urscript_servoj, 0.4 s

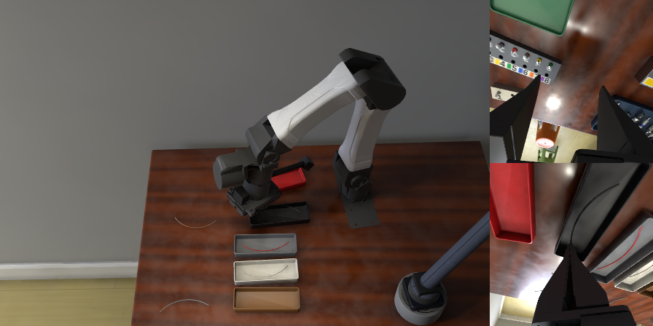R joints 11 -8 129 50 91 -18, 281 -272 45, 16 2 -99, -49 87 -6, 0. L joints 0 24 74 81 88 2, 400 291 129, 3 -3 -100, -2 100 -3, 75. Camera 386 496 1235, -5 -60 -80, -99 15 -5
servoj([0.1952, -0.1396, 2.2461, 0.8741, 1.5825, -0.3199]) # right
rq_move(255) # right
servoj([0.0085, 0.4123, 1.2910, 1.4091, 1.5422, 0.0329]) # left
rq_move(0) # left

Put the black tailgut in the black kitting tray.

servoj([0.2182, 0.0026, 2.2098, 0.8741, 1.5825, -0.3198]) # right
